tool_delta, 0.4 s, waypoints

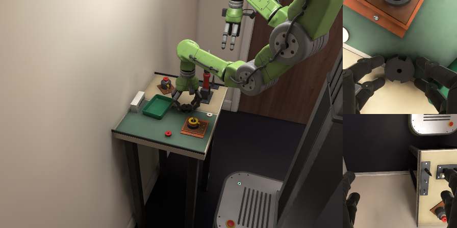R 267 557 1190, 0 100 0, -34 0 -94, 126, tips 18 -74 147, 18 74 147, -18 74 147, -18 -74 147. L 61 736 940, 0 100 -1, -99 0 -15, 46, tips 19 31 147, 18 -31 147, -18 -31 147, -18 31 146. Base. Camera 761, 0 64 77, 100 0 0

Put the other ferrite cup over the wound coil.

R500500500500500500500 L500500510500500500501t500500500i500500500m500500500r500500500 B500500500
